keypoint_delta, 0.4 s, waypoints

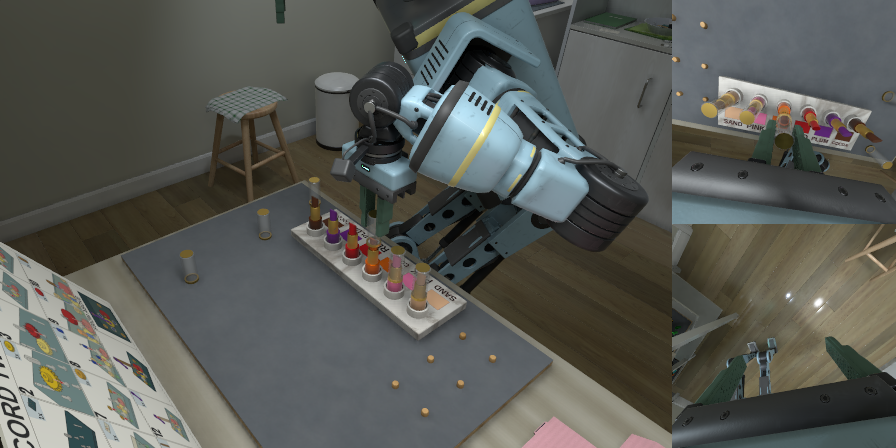R -145 369 1461, 0 100 0, -6 0 100, 110. L 63 476 656, 0 100 0, -62 0 78, 23. Base. Camera 614, 0 59 81, 100 0 0

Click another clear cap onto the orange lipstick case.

R500500500 L500540500514499482485499518 B500500500
